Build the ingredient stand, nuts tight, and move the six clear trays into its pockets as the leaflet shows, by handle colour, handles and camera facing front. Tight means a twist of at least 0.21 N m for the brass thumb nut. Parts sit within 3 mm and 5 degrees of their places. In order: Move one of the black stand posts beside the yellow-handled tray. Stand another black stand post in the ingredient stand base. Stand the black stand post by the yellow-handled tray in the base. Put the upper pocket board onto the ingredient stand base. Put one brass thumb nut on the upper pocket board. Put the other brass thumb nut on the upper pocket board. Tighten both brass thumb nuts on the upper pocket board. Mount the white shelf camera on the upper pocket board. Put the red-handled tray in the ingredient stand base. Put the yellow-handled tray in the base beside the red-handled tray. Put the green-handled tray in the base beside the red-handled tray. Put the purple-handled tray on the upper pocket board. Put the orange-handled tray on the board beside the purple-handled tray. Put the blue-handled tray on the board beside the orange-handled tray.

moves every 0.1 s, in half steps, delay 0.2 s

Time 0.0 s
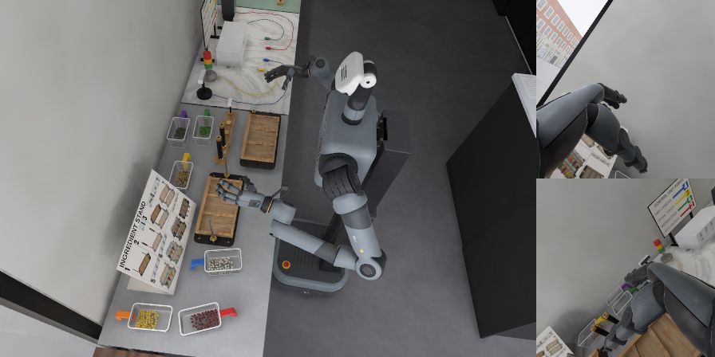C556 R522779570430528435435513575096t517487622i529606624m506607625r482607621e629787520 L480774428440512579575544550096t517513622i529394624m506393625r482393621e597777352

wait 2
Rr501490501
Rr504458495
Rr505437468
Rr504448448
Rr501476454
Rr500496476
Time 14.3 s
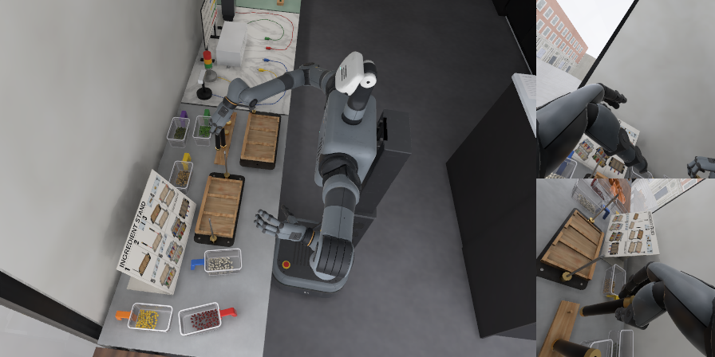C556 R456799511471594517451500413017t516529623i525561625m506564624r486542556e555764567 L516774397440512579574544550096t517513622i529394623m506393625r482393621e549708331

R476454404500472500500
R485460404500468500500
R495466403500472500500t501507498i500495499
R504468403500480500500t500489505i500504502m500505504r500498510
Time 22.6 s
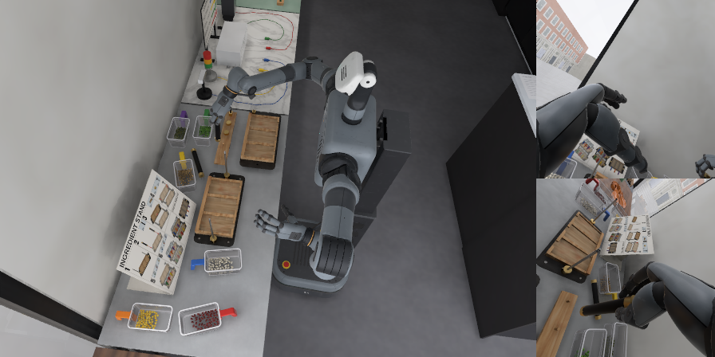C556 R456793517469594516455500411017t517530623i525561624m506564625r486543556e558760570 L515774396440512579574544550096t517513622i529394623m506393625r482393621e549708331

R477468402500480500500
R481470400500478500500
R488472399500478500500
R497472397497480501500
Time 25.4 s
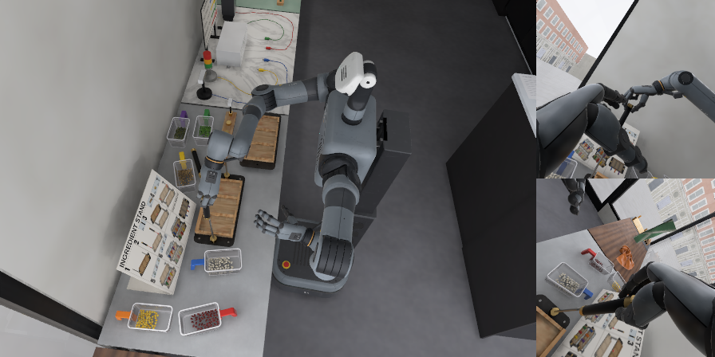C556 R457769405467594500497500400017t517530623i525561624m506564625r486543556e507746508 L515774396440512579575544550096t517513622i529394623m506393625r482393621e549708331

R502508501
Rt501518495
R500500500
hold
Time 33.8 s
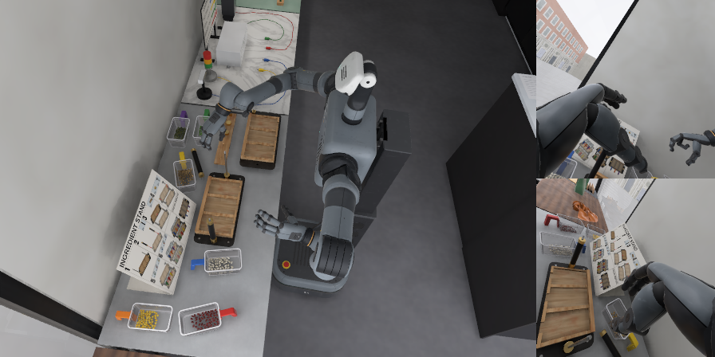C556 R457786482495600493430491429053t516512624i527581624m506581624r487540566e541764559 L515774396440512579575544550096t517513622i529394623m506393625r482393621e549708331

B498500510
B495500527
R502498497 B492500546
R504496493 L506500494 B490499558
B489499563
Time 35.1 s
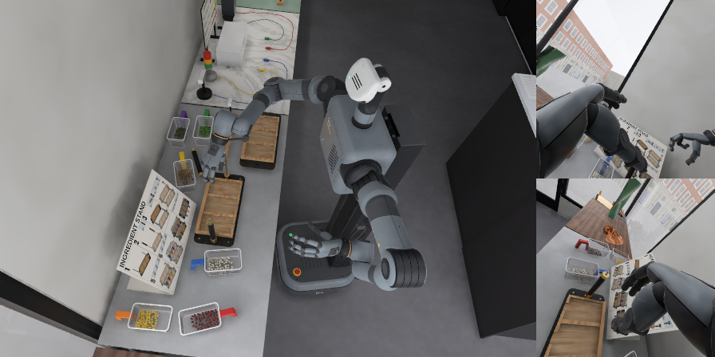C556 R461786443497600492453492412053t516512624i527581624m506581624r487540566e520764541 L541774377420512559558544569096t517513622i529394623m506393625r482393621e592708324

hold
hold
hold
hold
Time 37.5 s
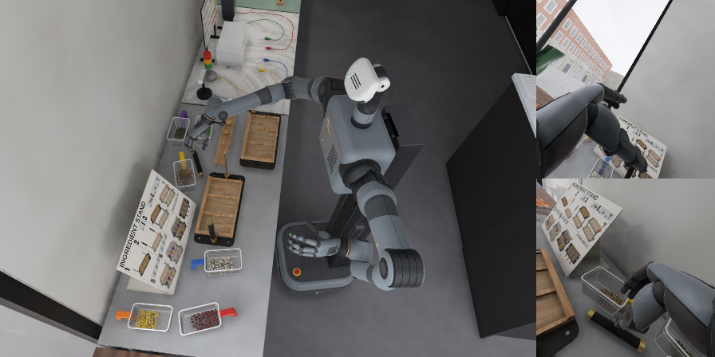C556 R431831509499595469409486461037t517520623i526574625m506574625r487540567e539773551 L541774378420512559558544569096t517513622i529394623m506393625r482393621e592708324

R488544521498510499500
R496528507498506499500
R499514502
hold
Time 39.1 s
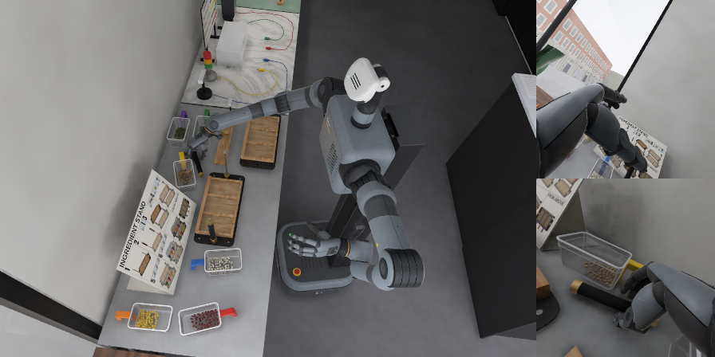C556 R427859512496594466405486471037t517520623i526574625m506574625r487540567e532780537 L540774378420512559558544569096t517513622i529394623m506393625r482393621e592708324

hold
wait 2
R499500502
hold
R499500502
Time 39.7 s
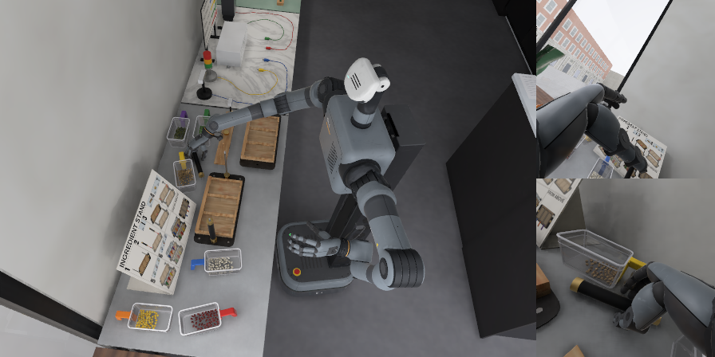C556 R427859512496594466405486471038t517520623i526574625m506574625r487540567e532780536 L541774378420512559558544569096t517513622i529394623m506393625r482393621e592708324

hold
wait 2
Rt500505500i500495500m500495500
hold
Ri500495500m500494500
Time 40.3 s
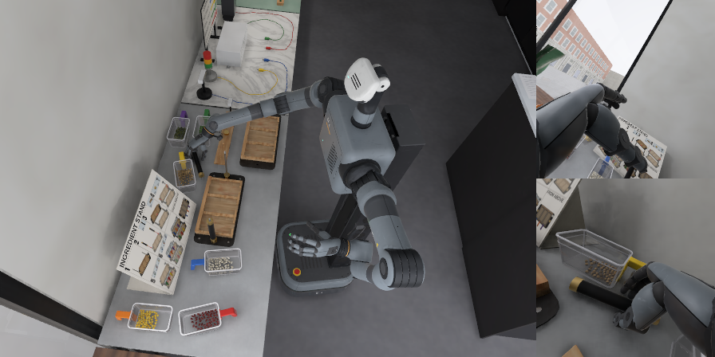C556 R427859513496594466405486471037t517520623i526574625m506574625r487540567e531780536 L541774378420512559558544569096t517513622i529394623m506393625r482393621e592708324

Rt500503500i499495500m500494500
Rt500503500i500495500m500494500
Ri499494500m500500499
Rt500503501i499494500
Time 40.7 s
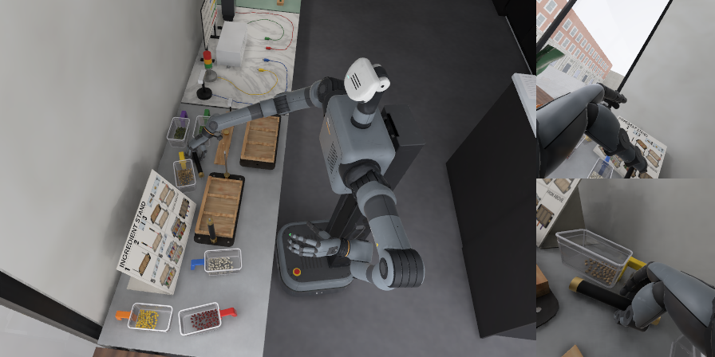C556 R427859513496594466405486471024t517526623i525566625m506566625r487540567e531780536 L540774378420512559558544569096t517513622i529394623m506393625r482393621e592708324

Rt500504499i500497499m500496499
R502500501t501516495i499492497m500489497r500500498
Rt503527490i499486495m500484495r500500497
Rt503530488i499484494m500485494
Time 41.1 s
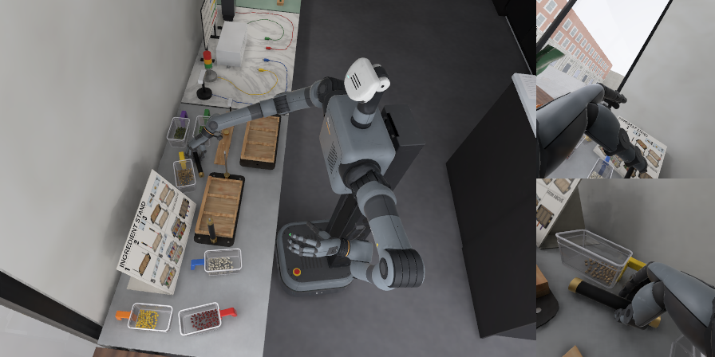C556 R427859513496594466405486471021t517527624i525564625m506565624r487540567e531780536 L541774378420512559558544569096t517513622i529394623m506393625r482393621e592708324

Rt503530488i499484494m500485493r500500497
Ri499484494r500500497
Rm500484493
Rr500500497
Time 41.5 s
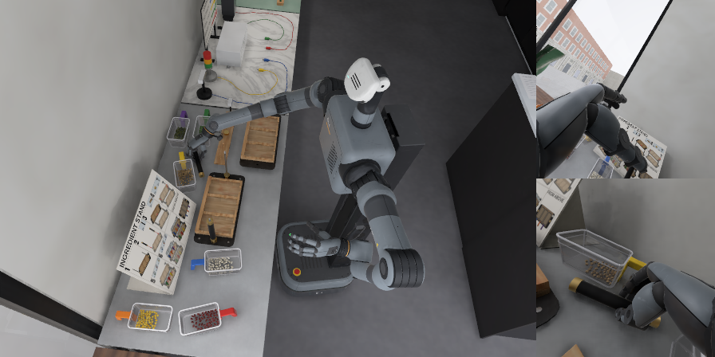C556 R427859513496594466405486471018t517529623i525563624m506563624r487540562e531780536 L541774378420512559558544569096t517513622i529394623m506393625r482393621e592708324

R500494500
R500484500
R500464500t504530488r500501498
R501440498502500501500
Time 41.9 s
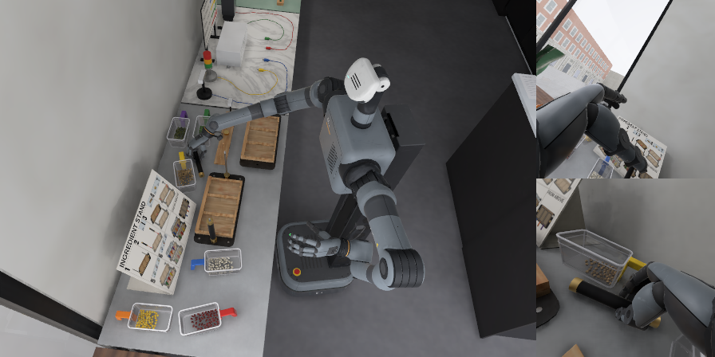C556 R427858513496594466405486471018t517529623i525563624m506563624r487540560e532780538 L540774378420512559558544569096t517513622i529394623m506393625r482393621e592708324

R501418498503500502500e522478550
R502402497503498502500i499487495r500501499
R503396495505498503500
R504394493510498503500
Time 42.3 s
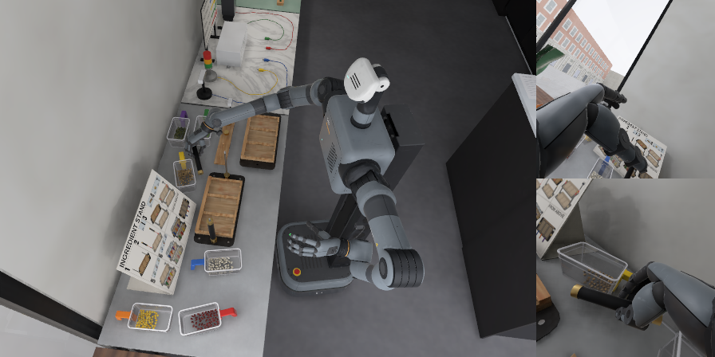C556 R427841513495595468406485470017t517529623i525561624m506563624r487541558e537776547 L540774378420512559558544569096t517513622i529394623m506393625r482393621e591708324

R505394491511496504500r500501499
R507394488515496506500
R512400484521494507500
R515406478527492509500
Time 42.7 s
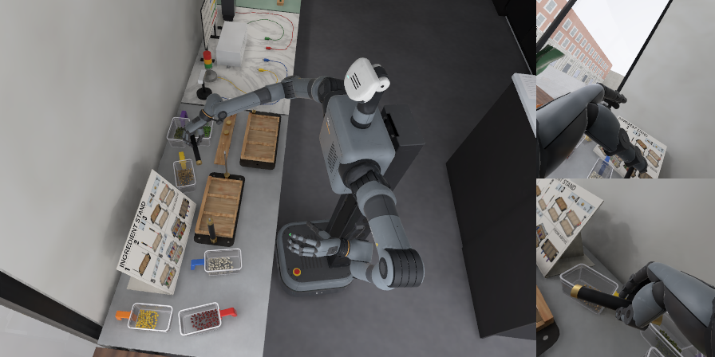C556 R428821512493597475407485468017t517529623i525561624m506563624r486542557e540769555 L540774378420512559558544569096t517513622i529394623m506393625r482393621e591708324

R518420473528492511500
R519438471530492512500
R519454474532492513500
R519464474532492513500
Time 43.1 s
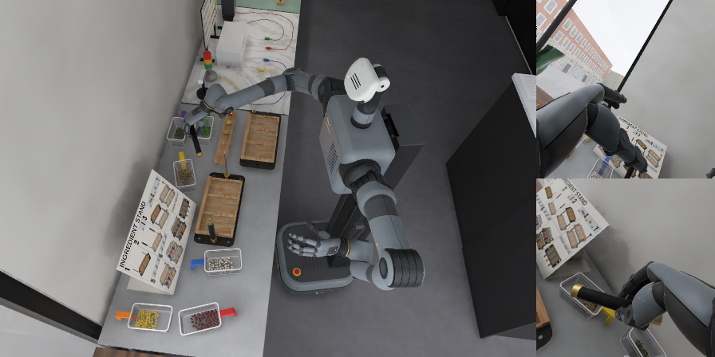C556 R431802507485599495410485460017t517529623i525561624m506563624r486543556e540764559 L540774378420512559558544569096t517513622i529394623m506393625r482393621e592708324

R521468475532492513500
R523470476531492515500
R522470478531492515500
R524472479531492515500
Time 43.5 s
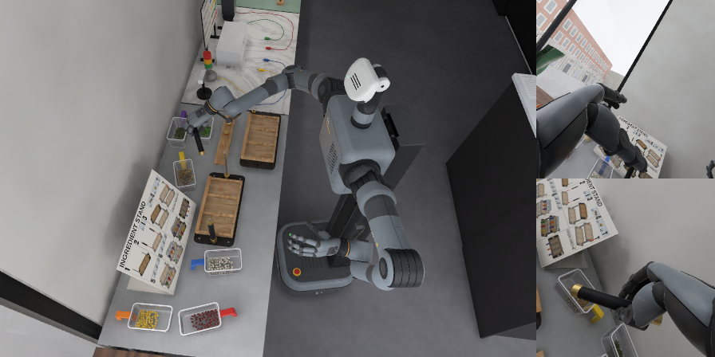C556 R435794503474595518414486451017t517529623i525561624m506563624r486543556e540762559 L540774378420512559558544569096t517513622i529394623m506393625r482393621e592708324

R525472480532492516500
R525474480531492518500
R527474481530492517500
R531474481530492517500
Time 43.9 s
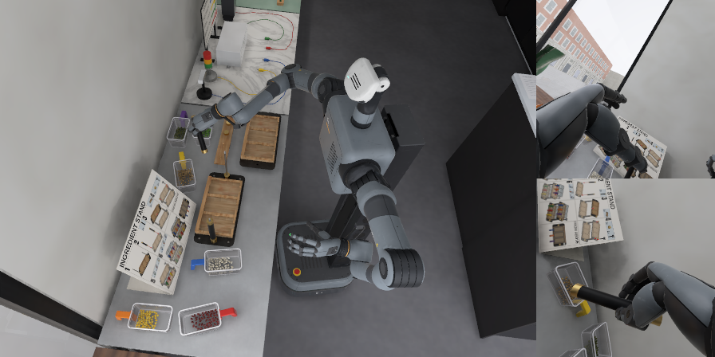C556 R440788499461584538419488443017t517529623i525561624m506563624r486543556e539761560 L540774378420512559558544569096t517513622i529394623m506393625r482393621e591708324

R534476480530492517500
R537478480530494517500
R541480480530494520500i499488496m500483492
R547484478530492520500
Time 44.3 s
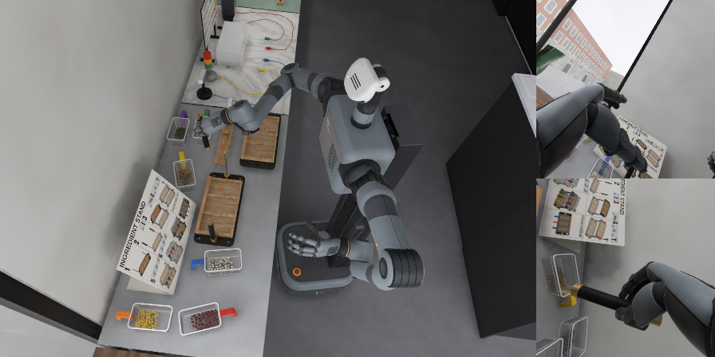C556 R446782495448568552424491436017t517529623i525561624m506563624r486543556e539761560 L540774378420512559558544569096t517513622i529394623m506393625r482393621e591708324

R552488477529492519500e503500502
R558490475528492520500e503504499
R559498478526494519500e505510496
R553512480522496515500
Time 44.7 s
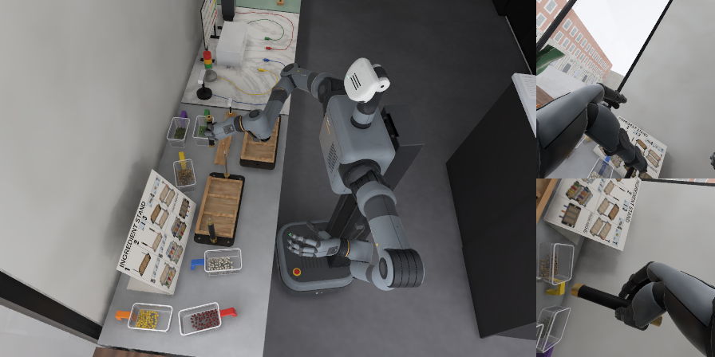C556 R456778491436546562429494430017t517529623i525561624m506563624r486543556e540762560 L540774378420512559558544569096t517513622i529394623m506393625r482393621e592708324

R539520483513496510500
R523522492
R508518498
hold
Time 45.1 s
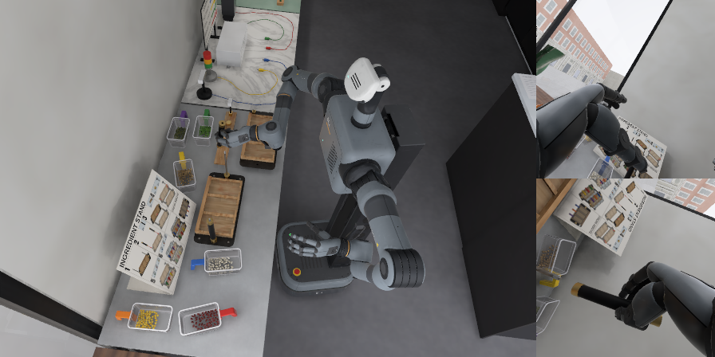C556 R466780487430531564432497427017t517529623i525561624m506563624r486543556e542765559 L541774378420512559558544569096t517513622i529394623m506393625r482393621e592708324

hold
hold
hold
hold
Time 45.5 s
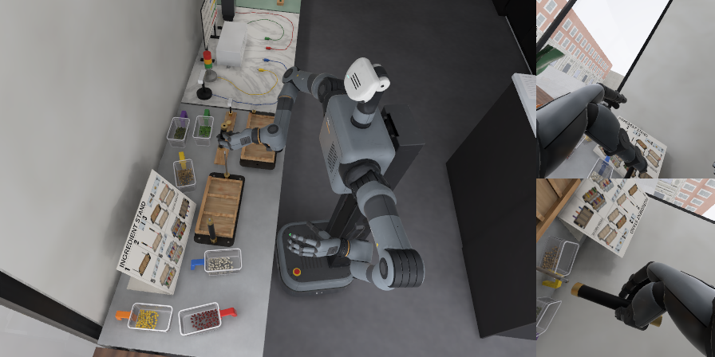C556 R467781487430531564432497427017t517529623i525561624m506563624r486543556e542765559 L540774378420512559558544569096t517513622i529394623m506393625r482393621e592708324

hold
R503498499
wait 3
R500498500499500497500
R500498500497500494500
R500498500493500492500
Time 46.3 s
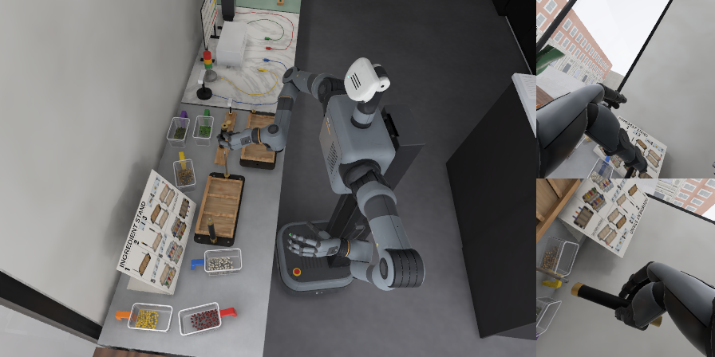C556 R467781487430531564432497427017t518529623i525561624m506563624r486543556e542765559 L540774378420512559558544569096t517513622i529394623m506393625r482393621e592708324

R499500502491500488500
R499500502490500485500
R501498503490500485500
R502502501493500492500
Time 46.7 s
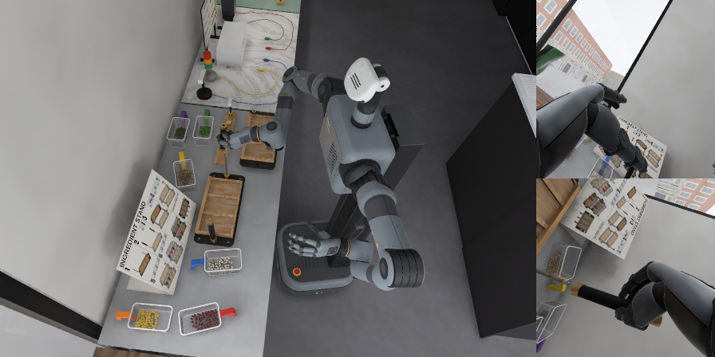C556 R467782487433540562432499427017t518529623i525561624m506563624r486543556e542764559 L540774378420512559558544569096t517513622i529394623m506393625r482393621e592708324

R500506500498500496500
R500506500
hold
Rt502529488i499488496m500482491
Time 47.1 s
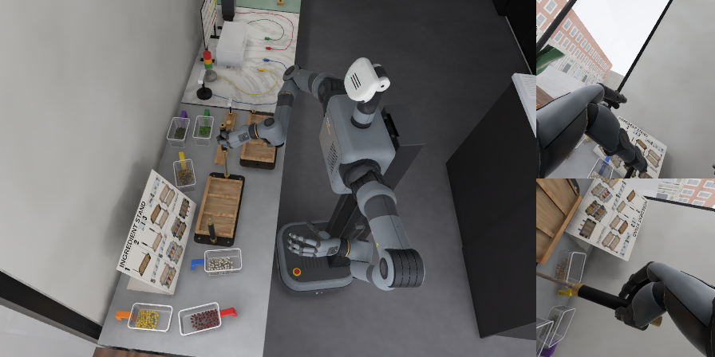C556 R467783487436547560432500427017t518529623i525561624m506563624r486543556e543764560 L540774378420512559558544569096t517513622i529394623m506393625r482393621e592708324

hold
hold
R501502498
R502508497
R502510497
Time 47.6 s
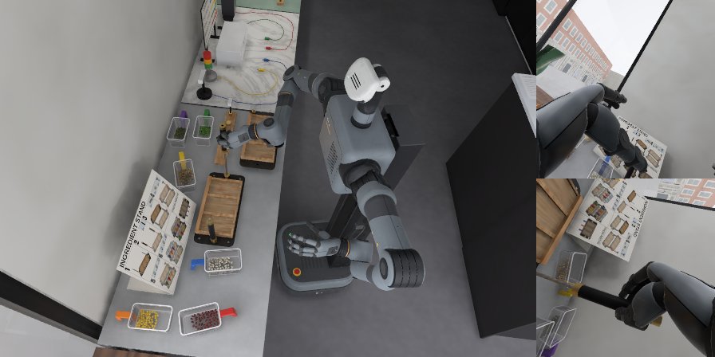C556 R467783487435547560432500427017t517529623i525561624m506563624r486543556e543764560 L540774378420512559558544569096t517513622i529394623m506393625r482393621e592708324

R501510498
R500510500
R502510501
R502508501
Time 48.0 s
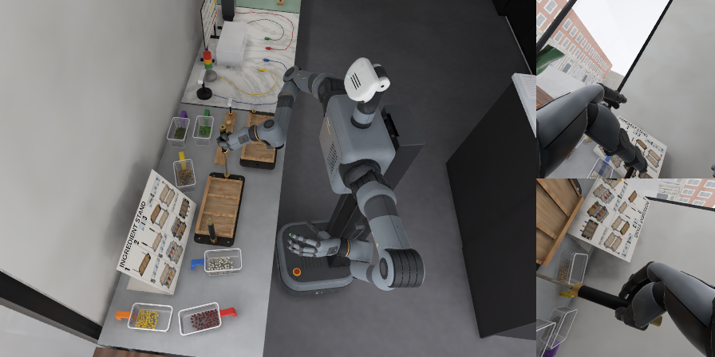C556 R467786486436547560432500427017t517529623i525561624m506563624r486543556e543765559 L540774378420512559558544569096t517513622i529394623m506393625r482393621e592708324

hold
hold
hold
R500510500
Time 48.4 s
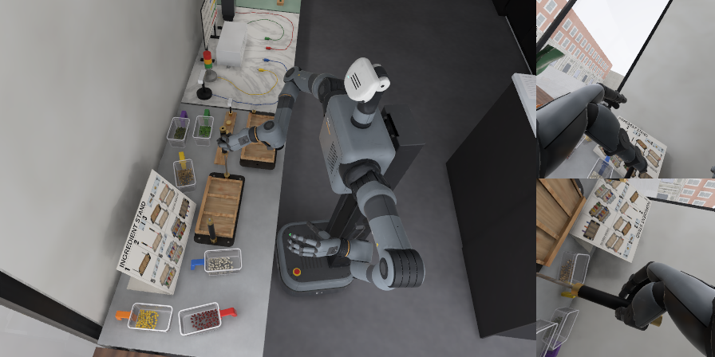C556 R467787486435547560432500427017t517529623i525561624m506563624r486543556e544766559 L540774378420512559558544569096t517513622i529394623m506393625r482393621e592708324

R500524500
R500546500498500499500e507508499
R500566500e509514496
R499578502e513520494
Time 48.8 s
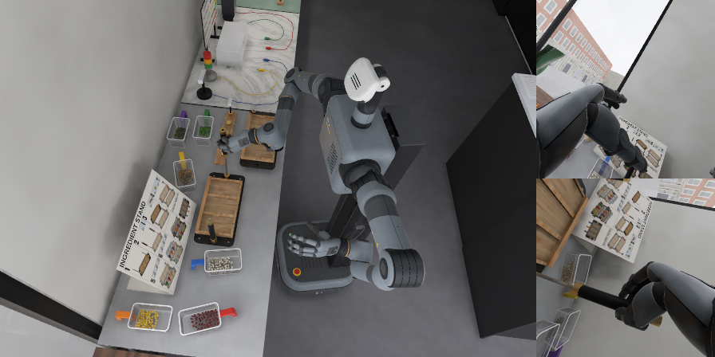C556 R467793486436547560432500427017t517529623i525561624m506563624r486543556e544767559 L541774378420512559558544569096t517513622i529394623m506393625r482393621e592708324

R500582500e515522490
R500582500497500501500e513522489
R502582501e511522488
R500580500e508522486
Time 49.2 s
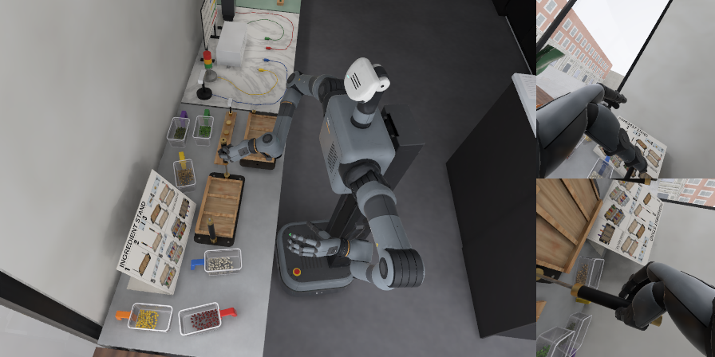C556 R467810487436548560431499427017t517529623i525561624m506563624r486543556e547772557 L541774378420512559558544569096t517513622i529394623m506393625r482393621e592708324

R500572500
R500556500
R500538500
R500524500498500499500
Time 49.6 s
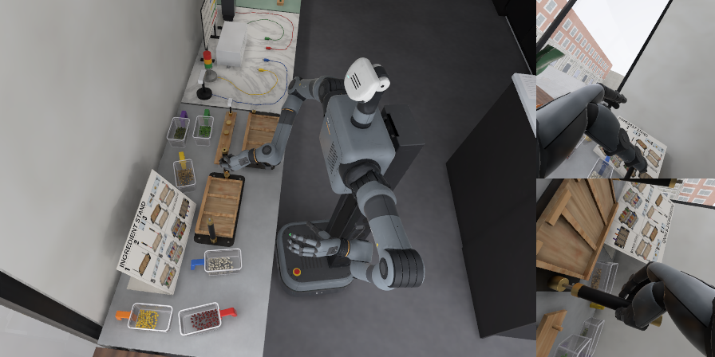C556 R467826487436548560431499427017t517529623i525561624m506563624r486543556e549776554 L540774378420512559558544569096t517513622i529394623m506393625r482393621e592708324

R500518500
hold
R500502500
hold
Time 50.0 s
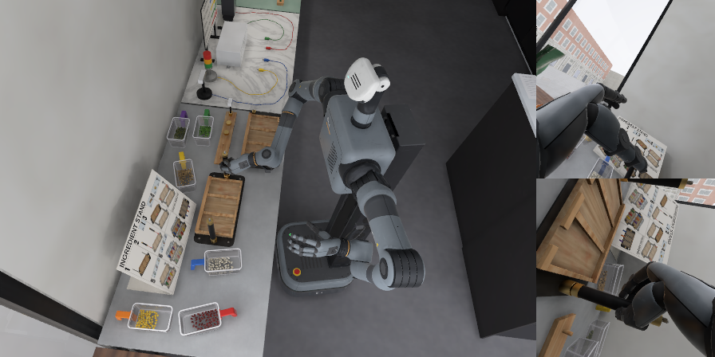C556 R467831487436549560431499427017t517529623i525561624m506563624r486543556e549778553 L540774378420512559558544569096t517513622i529394623m506393625r482393621e592708324

hold
Rt501515496i500494499m500490496
Rt500499500i500499500m500499500
Ri500501500m500501500
Rt500499500i500502500m500502500
Rt500499500i500503500m500502500
